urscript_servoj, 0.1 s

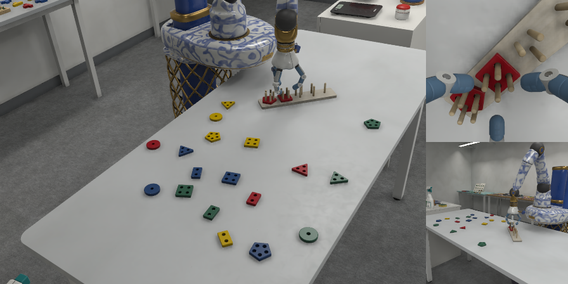R joints -22 35 -30 136 53 20 -39, 368 -29 57, -1 -1 -100, 96 -28 0, 55, tips 0 -35 137, 31 18 138, -31 18 138. Torso joints 537. Base. Camera 1298 -1120 833, -64 51 -57, 66 75 -7
servoj([-0.3815, 0.6162, -0.5159, 2.3789, 0.9325, 0.3546, -0.6735])
rq_move(157)
set_thumb([0.000, -0.035, 0.137])
set_index([0.031, 0.018, 0.138])
set_middle([-0.031, 0.018, 0.138])
set_torso([0.537])
set_base([0.000, 0.000, 0.0000])

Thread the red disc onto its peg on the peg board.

servoj([-0.3568, 0.5899, -0.5503, 2.3903, 0.8925, 0.3720, -0.6917])
rq_move(162)
set_thumb([0.000, -0.033, 0.136])
set_index([0.029, 0.017, 0.137])
set_middle([-0.029, 0.017, 0.136])
set_base([0.000, 0.000, -0.0001])
